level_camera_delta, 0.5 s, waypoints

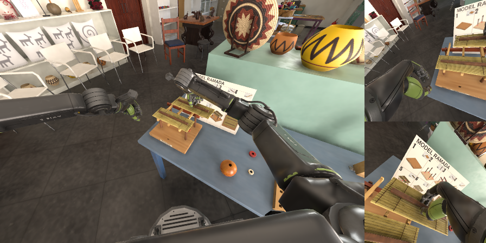R 61 437 527, 0 100 -1, 61 1 80, 7, tips 15 34 124, 24 55 126, 6 56 124, -10 43 56, -22 42 51. L -211 419 410, 26 97 4, 15 1 -99, 16, tips 15 -32 124, 23 -63 125, 7 -62 125, -10 -40 66, -22 -39 59. Base. Head -8 48. Camera 1422, 0 74 67, 100 0 0

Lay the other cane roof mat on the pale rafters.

R424519529501487500493t502517494i498491497m499492496r500500500l500500500 L482501488500500500500t500499500i500500500m500500500r500500500l500500499 B500500500
